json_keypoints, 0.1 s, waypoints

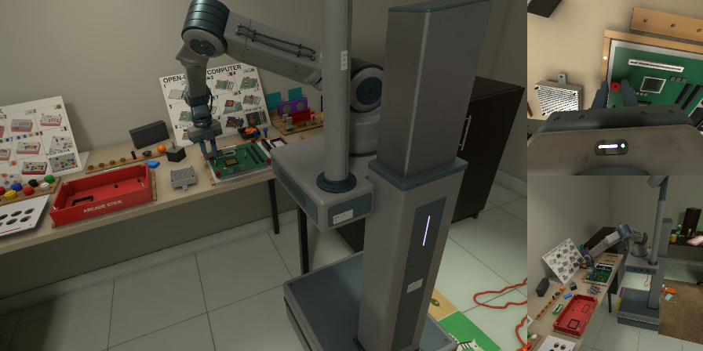R 432 374 42, 0 0 -100, 20 -98 0, 24. Base. Camera -582 492 544, 81 -25 -52, -35 -93 -11
{"arm": {"points": [432.0, 374.8, 161.5, 427.7, 396.0, 41.5, 436.8, 352.8, 41.6]}, "base": [0.0, 0.0, 0.000]}

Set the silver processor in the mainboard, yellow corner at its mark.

{"arm": {"points": [431.9, 374.7, 176.5, 427.6, 396.0, 56.5, 436.9, 352.8, 56.6]}, "base": [0.0, 0.0, -0.001]}
